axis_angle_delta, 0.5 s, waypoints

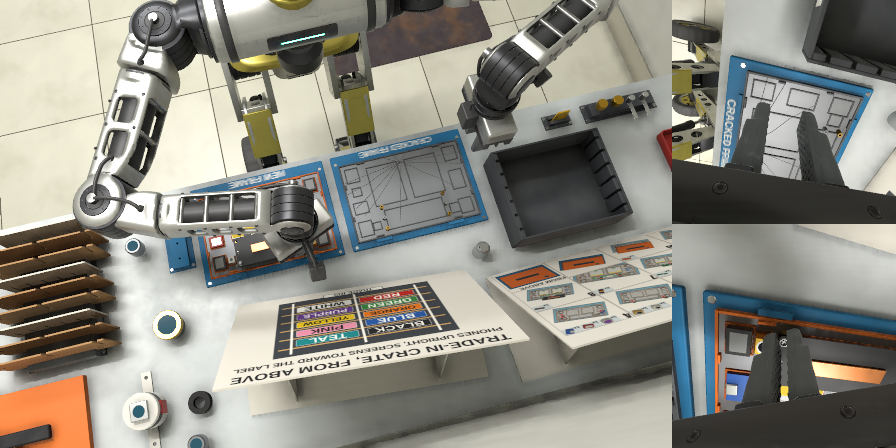R 404 -83 25, 0 0 -100, 38 -93 0, 7. L 310 255 111, 0 0 -100, 100 -1 0, 25. Base. Camera 668 -67 989, -29 5 -96, 25 97 -2

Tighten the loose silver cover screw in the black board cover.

right position: 0.0 0.0 0.0; rotation: 0.00 0.00 -1.00 59.2; gripper: 0.0
left rotation: 0.98 0.17 -0.12 0.1
base: 0.0 0.0 0.0
